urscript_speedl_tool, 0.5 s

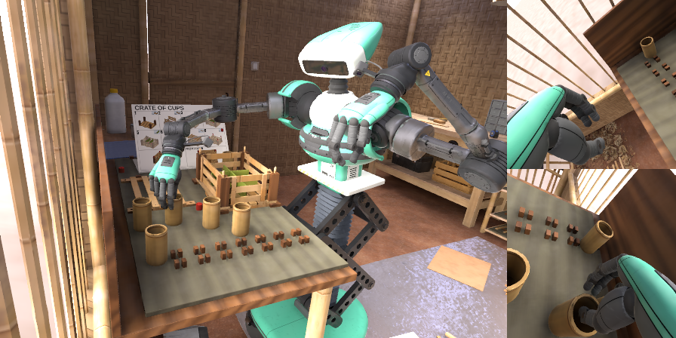R -211 421 879, 0 100 -2, -9 -2 -100, 24, tips 15 28 124, 23 66 125, 6 67 125, -10 40 66, -21 39 60. L 201 177 632, 0 100 0, 88 0 48, 24, tips 15 -27 125, 23 -67 125, 6 -66 125, -10 -40 66, -21 -39 59. Base. Camera 512, 2 32 95, 100 -8 0

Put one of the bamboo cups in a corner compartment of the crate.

speedl(in_tool([0.000, 0.000, 0.000, 0.00, 0.00, 0.00]), a=5) # right
rq_move(255) # right
set_thumb([0.004, 0.036, -0.004]) # right
set_index([-0.004, -0.030, -0.009]) # right
set_middle([-0.003, -0.017, 0.002]) # right
set_ring([0.000, 0.000, 0.000]) # right
set_little([0.000, 0.000, 0.000]) # right
speedl(in_tool([0.000, 0.000, 0.000, 0.00, 0.00, 0.00]), a=5) # left
rq_move(191) # left
set_thumb([0.000, 0.000, 0.000]) # left
set_index([0.000, 0.000, 0.000]) # left
set_middle([0.000, 0.000, 0.000]) # left
set_ring([0.000, 0.000, 0.000]) # left
set_little([0.000, 0.000, 0.000]) # left
set_base([0.000, 0.000, 0.000])
